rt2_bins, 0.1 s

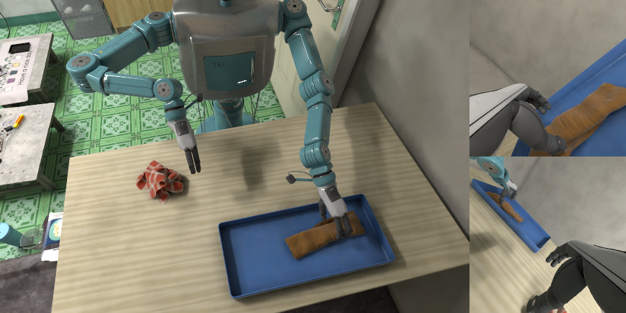R 571 -173 133, 17 3 -99, 97 16 17, 78, tips 15 0 124, 21 93 125, 4 93 125. L 823 215 56, 35 11 -93, -89 -26 -37, 60, tips 15 -8 125, 21 -82 126, 4 -82 125. Base. Camera 1062 -99 877, -54 6 -84, 15 99 -2

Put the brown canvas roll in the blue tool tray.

0 128 128 128 128 128 128 47 128 128 128 128 128 128 128 128 128 121 126 134 127 129 126 103 128 127 128 128 128 128 128 128 128 128 128 128
